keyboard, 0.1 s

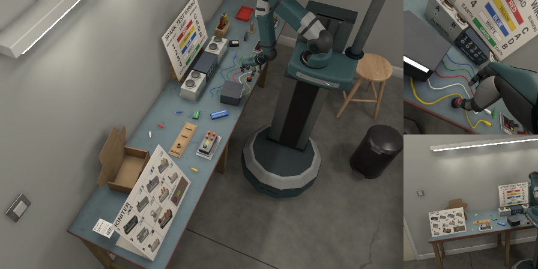R 268 1536 1518, 5 100 8, -85 0 53, 25, tips 15 19 124, 15 75 126, 6 43 74. Base. Camera 1614, 0 82 57, 100 0 0

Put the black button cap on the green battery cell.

> f1 w1
